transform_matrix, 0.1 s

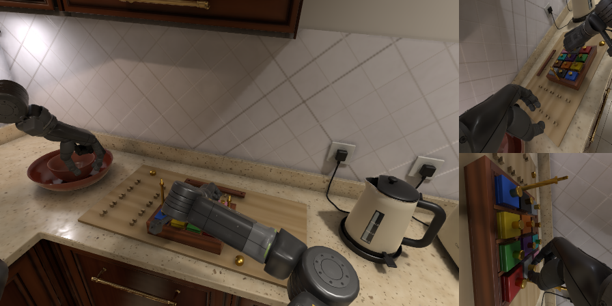R 553 -82 86, 36 -53 -77, 83 55 1, 3, tips 15 34 124, 16 58 126, 7 46 63, -10 42 56, -22 41 51. L 458 262 215, 0 -1 -100, -88 47 0, 28, tips 15 -26 124, 24 -69 125, 6 -69 125, -10 -41 66, -21 -39 59. Base. Camera 46 -227 588, 85 20 -49, 28 -96 8
right matrix: -0.419 0.832 0.364 0.553 0.644 0.555 -0.526 -0.082 -0.640 0.014 -0.768 0.086; gripper: 0.003; thumb: 0.015 0.034 0.124; index: 0.016 0.058 0.126; middle: 0.007 0.046 0.063; ring: -0.010 0.042 0.056; little: -0.022 0.041 0.051
left matrix: -0.474 -0.880 -0.005 0.458 -0.880 0.474 -0.006 0.262 0.007 0.001 -1.000 0.215; gripper: 0.028; thumb: 0.015 -0.026 0.124; index: 0.024 -0.069 0.125; middle: 0.006 -0.069 0.125; ring: -0.010 -0.041 0.066; little: -0.021 -0.039 0.059
base: 0.000 0.000 0.000

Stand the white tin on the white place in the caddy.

right matrix: -0.419 0.832 0.364 0.555 0.645 0.555 -0.526 -0.082 -0.639 0.014 -0.769 0.089; gripper: 0.005; thumb: 0.015 0.032 0.124; index: 0.016 0.060 0.126; ring: -0.010 0.042 0.057; little: -0.021 0.041 0.051
left matrix: -0.404 -0.915 -0.006 0.504 -0.915 0.404 -0.008 0.261 0.009 0.002 -1.000 0.193; gripper: 0.029; thumb: 0.015 -0.024 0.124; index: 0.024 -0.069 0.126; ring: -0.010 -0.040 0.066; little: -0.021 -0.039 0.060
